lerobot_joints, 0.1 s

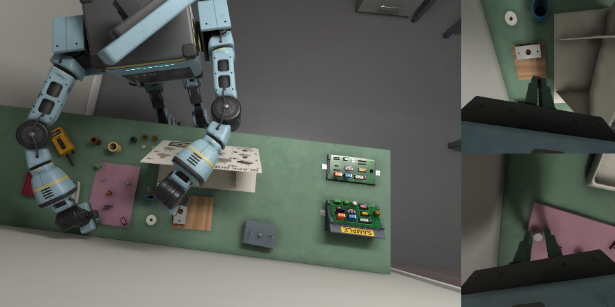R joints 109 33 -117 55 -73 68 93, 617 -353 25, 0 0 -100, -97 -26 0, 26. L joints 118 3 -90 49 -83 96 -75, 605 41 235, 0 -1 -100, -86 52 0, 5. Torso joints 465. Base. Camera 708 209 1302, -22 3 -97, 13 99 0
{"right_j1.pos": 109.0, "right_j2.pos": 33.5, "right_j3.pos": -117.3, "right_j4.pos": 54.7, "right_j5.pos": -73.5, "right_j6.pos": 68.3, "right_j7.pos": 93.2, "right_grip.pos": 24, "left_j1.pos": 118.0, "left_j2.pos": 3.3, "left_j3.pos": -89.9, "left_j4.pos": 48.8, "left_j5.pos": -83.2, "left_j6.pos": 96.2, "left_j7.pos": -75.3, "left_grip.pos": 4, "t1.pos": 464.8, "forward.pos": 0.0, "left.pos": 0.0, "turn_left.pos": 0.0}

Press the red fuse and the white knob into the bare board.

{"right_j1.pos": 109.1, "right_j2.pos": 33.5, "right_j3.pos": -117.3, "right_j4.pos": 54.7, "right_j5.pos": -73.5, "right_j6.pos": 68.3, "right_j7.pos": 93.1, "right_grip.pos": 0, "left_j1.pos": 117.9, "left_j2.pos": 3.3, "left_j3.pos": -89.9, "left_j4.pos": 48.8, "left_j5.pos": -83.2, "left_j6.pos": 96.2, "left_j7.pos": -75.3, "left_grip.pos": 0, "t1.pos": 464.8, "forward.pos": 0.0, "left.pos": 0.0, "turn_left.pos": 0.0}
